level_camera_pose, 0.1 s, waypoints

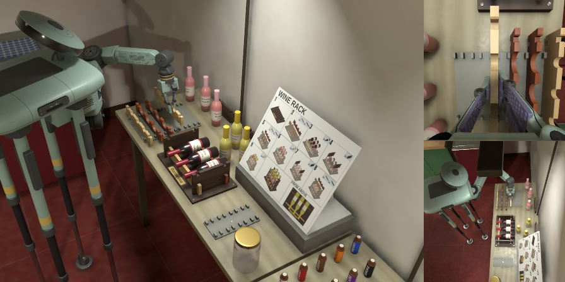R -180 1138 1764, 10 98 -18, -88 0 -48, 12. Base. Camera 1238, 1 60 80, 100 -1 0
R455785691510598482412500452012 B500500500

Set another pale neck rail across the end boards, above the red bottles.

R456778686510598482412500452000 B501500500
